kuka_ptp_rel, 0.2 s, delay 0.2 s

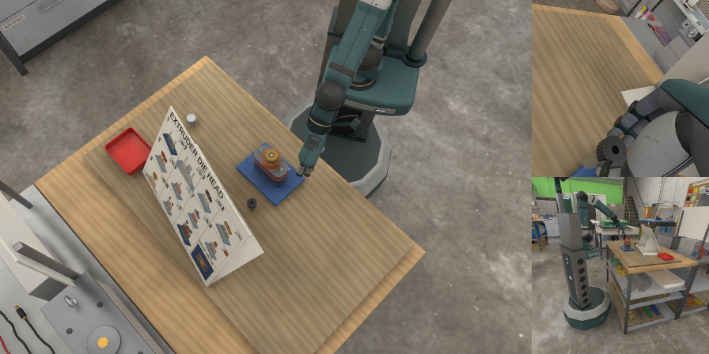R joints 12 -7 128 22 0, 485 -79 953, 0 0 -100, 98 -21 0, 22, tips 15 25 124, 21 63 126, 4 62 125. Torso joints 487. Base. Camera 1040 -69 2137, -38 -9 -92, -27 96 1

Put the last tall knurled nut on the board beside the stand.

PTP_REL {A1 -1.41, A2 2.55, A3 3.41, A4 -6.13, A5 0.11}
GRIP(7.5)
